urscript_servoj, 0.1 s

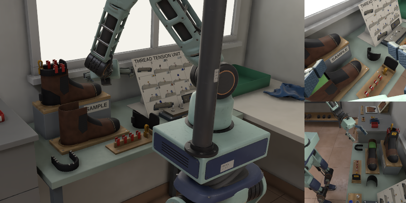R joints -79 32 -43 131 103 -42 141, 493 76 305, 69 -56 -46, -57 -81 13, 138. Torso joints 431. Base. Camera -682 748 757, 74 -55 -38, -58 -81 3
servoj([-1.3762, 0.5622, -0.7535, 2.2896, 1.8018, -0.7292, 2.4546])
rq_move(0)
set_torso([0.431])
set_base([0.000, 0.000, 0.0000])

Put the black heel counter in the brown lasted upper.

servoj([-1.2079, 0.5253, -0.7362, 2.2399, 1.5072, -0.4728, 2.3302])
